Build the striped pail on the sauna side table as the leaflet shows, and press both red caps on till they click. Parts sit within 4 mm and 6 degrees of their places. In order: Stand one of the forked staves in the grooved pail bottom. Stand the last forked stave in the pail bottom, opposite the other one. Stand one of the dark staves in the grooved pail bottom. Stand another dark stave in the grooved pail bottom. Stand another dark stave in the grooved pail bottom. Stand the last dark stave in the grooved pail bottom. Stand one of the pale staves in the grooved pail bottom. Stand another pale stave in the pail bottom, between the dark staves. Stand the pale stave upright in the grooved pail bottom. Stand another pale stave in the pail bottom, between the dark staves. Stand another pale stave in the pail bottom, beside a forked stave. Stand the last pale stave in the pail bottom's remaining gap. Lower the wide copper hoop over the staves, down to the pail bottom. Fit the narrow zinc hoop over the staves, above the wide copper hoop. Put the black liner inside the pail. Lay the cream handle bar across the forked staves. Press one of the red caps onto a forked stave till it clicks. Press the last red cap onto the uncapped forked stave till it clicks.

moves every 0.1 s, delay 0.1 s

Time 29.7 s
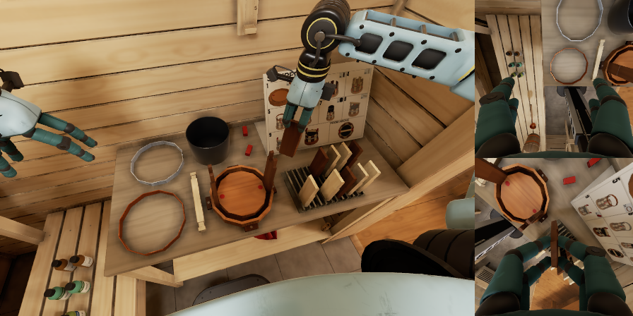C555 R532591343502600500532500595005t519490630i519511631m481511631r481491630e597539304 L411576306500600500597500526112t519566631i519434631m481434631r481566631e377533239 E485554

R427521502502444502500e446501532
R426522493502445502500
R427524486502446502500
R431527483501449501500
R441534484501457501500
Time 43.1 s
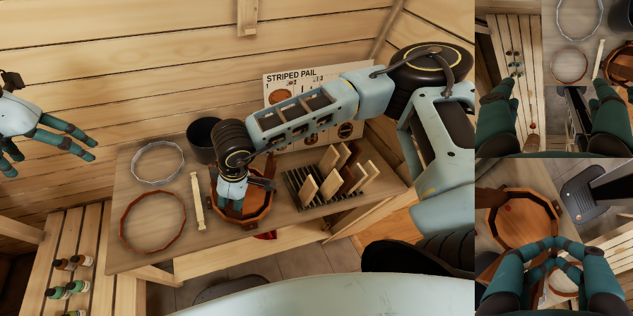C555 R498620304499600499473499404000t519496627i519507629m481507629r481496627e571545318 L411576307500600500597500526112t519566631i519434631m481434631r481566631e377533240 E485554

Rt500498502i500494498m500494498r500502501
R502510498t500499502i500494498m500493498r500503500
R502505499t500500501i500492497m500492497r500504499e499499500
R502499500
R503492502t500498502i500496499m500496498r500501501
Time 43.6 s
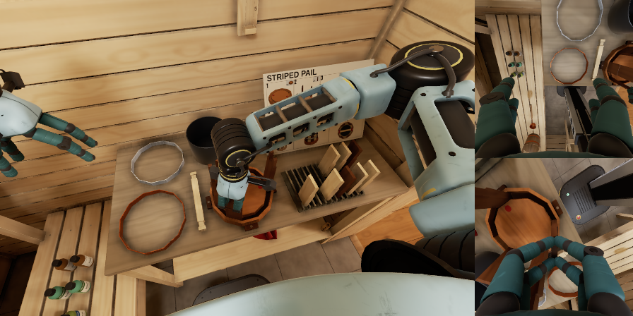C555 R498619303499600498473498404000t519495628i519507629m481507630r481495628e571544317 L411576307500600500597500526112t519566631i519434631m481434631r481566631e377533240 E485554

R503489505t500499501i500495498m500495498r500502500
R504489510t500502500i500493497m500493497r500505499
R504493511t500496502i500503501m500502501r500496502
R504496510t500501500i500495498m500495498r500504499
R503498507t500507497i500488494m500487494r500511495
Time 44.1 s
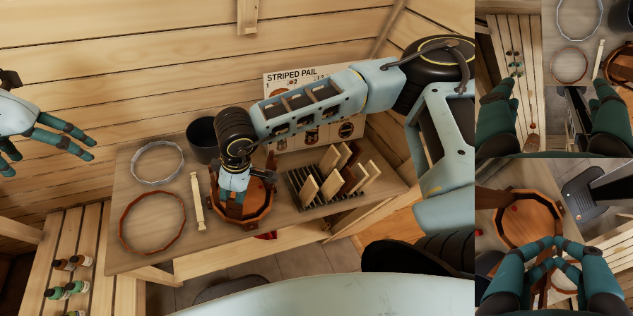C555 R499616307499600498473498404000t519491630i519507630m481507630r481493630e573542316 L411575306500600500597500526112t519566631i519434631m481434631r481566631e377533239 E485554

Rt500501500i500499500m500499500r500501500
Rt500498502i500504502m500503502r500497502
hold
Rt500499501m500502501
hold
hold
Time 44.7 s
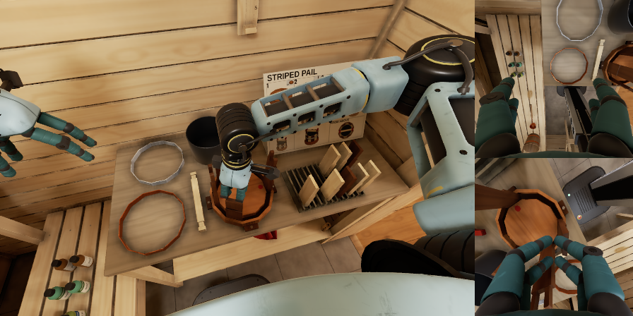C555 R500616308499600498473498404002t519491631i519509631m481509631r481491631e574542316 L411575306500600500597500526112t519566631i519434631m481434631r481566631e377533239 E485554

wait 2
R501493499t500491500i500510500m500509500r500491500
R503484499m500510500r500490500
R512470502500504500500
R525462504500509500500
R546465509500517500500
R565474513500523500500
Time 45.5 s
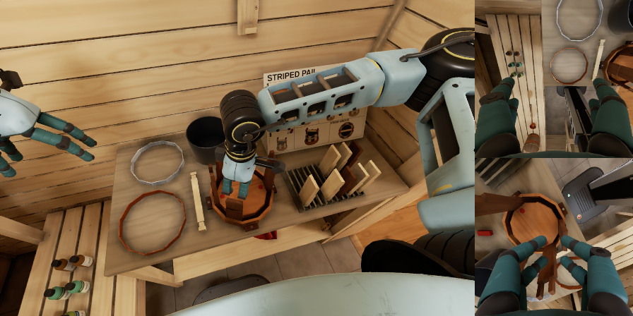C555 R504606309499600498468498405020t519482631i519518631m481519631r481482631e583538312 L411576306501600500597499526112t519566631i519434631m481434631r481566631e378533239 E485554

R578487515500527499500
R583496516500529499500
R584503516500529498500
R583507516500530498500
R582511516500530498500
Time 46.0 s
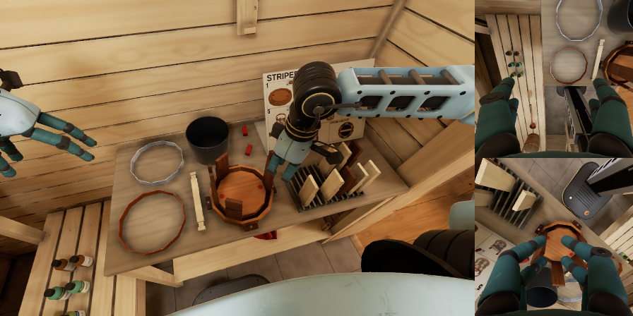C555 R536602316498600499434498425021t519482631i519518631m481519631r481481631e612544289 L411575306501600500597500526112t519566631i519434631m481434631r481566631e377533239 E485554

R582513516500530498500
R582516516500530498500
R581519515500529497500e517516447
R573524513500526498500e510515459
R562528511501522498500
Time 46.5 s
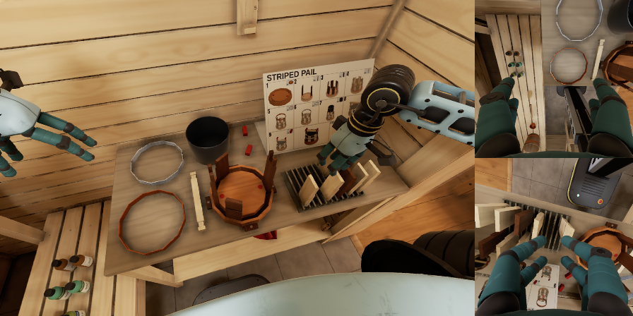C555 R570608323498600499409498459021t519482631i519518631m481519631r481481631e622552265 L411575306500600500597500526112t519566631i519434631m481434631r481566631e377533239 E485554

R541528507501514498500
R522524503501508498500
R508515501
R502507499500501499500
hold
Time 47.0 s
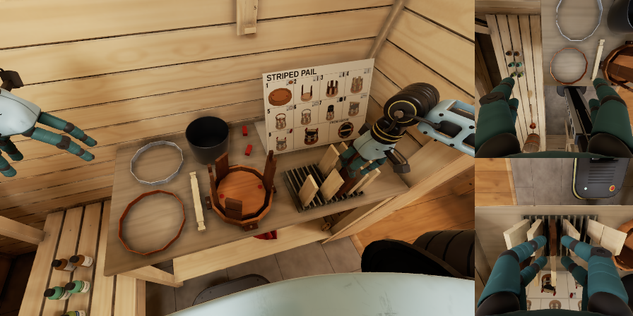C555 R583618325500600500403500475021t519482631i519518631m481519631r481481631e623554260 L411575306500600500597500526112t519566631i519434631m481434631r481566631e377533239 E485554

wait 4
R499499499
hold
R499499499
hold
hold
R499506499
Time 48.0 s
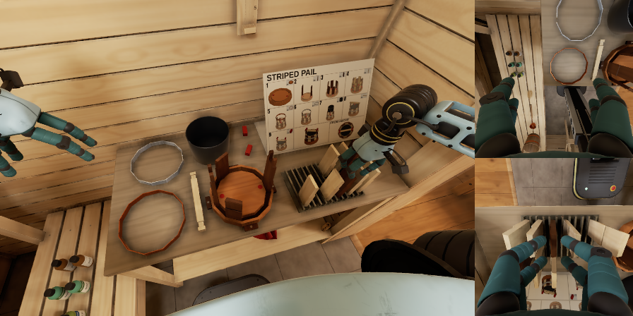C555 R583618325500600500403500475021t519482631i519518631m481519631r481481631e623554260 L411575306500600500597500526112t519566631i519434631m481434631r481566631e377533239 E485554

R499512499
R499516500
R500516499
R500511499
hold
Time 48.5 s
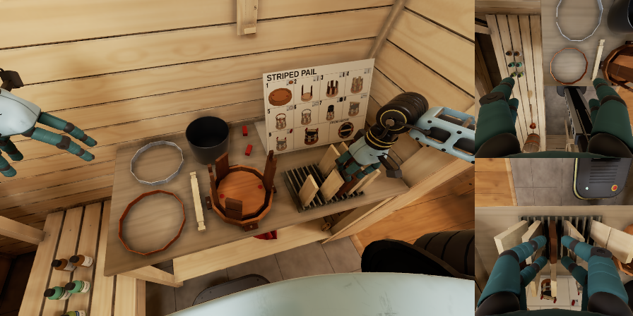C555 R583624325500600500403500475021t519482631i519518631m481519631r481481631e623553262 L411575306500600500597500526112t519566631i519434631m481434631r481566631e377533239 E485554

hold
hold
R500500499t500506500i500495500m500494500r500506500
R500501499
Rt500506500
Rt500505500i500495500m500494500r500506500
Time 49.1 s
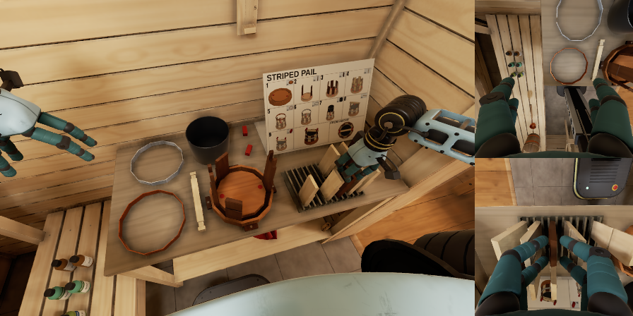C555 R583625325500600500403500475011t519487631i519514631m481514631r481486631e623553262 L411575306500600500597500526112t519566631i519434631m481434631r481566631e377533239 E485554

Ri500495500
R499498499t500503499i500497499m500496499r500504499
R499493499t500508496i500489495m500488494r500512494
R500485499t500512494i500483492m500482491r500518491
R500468500t500509495i500486493m500486493r500514493
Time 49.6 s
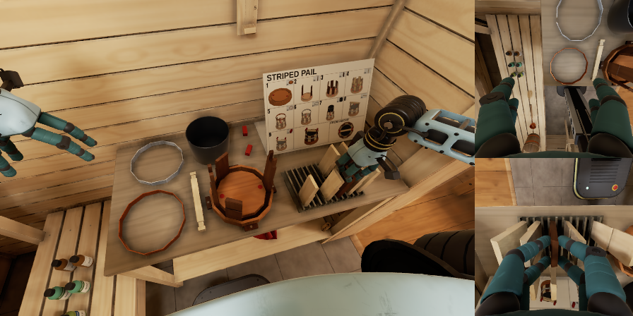C555 R583623325500600500403500475006t519490631i519512631m481511631r481490631e623553262 L411575306500600500597500526112t519566631i519434631m481434631r481566631e377533239 E485554

R499452500t500509496m500486493r500514493
R497436502500499500500t500510495i500484492m500484492r500515492
R493427504500497500500t500512494i500481491m500481490r500519490
R486424510500494500500t500514494i500479490m500479489r500521489
R478428518500490500500t500514493i500479489m500478488
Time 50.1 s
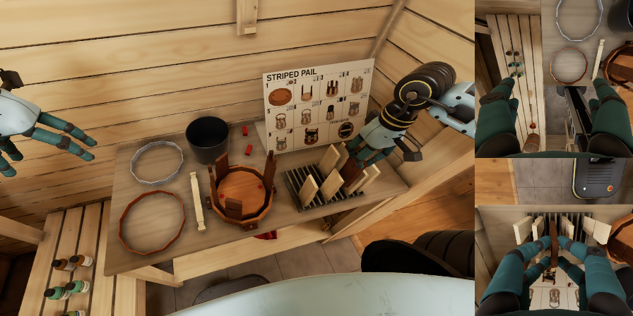C555 R581597327500600501404500472005t519491630i519512630m481511631r481490630e623552263 L411575306500600500597500526112t519566631i519434631m481434631r481566631e377533239 E485554

R466446530499484500500r500522488
R454468539499478500500i500478488
R444495544499474500500e469475562
R438515543500473500500e464479559
R434526535501472501500e461483553
